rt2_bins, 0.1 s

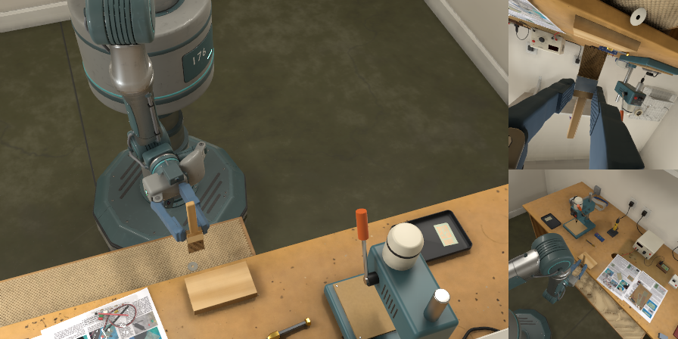R 419 -451 110, 83 -56 -1, 56 83 1, 31. Camera 789 -990 1132, -26 55 -79, 89 45 2

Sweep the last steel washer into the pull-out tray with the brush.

0 128 128 128 128 128 128 254
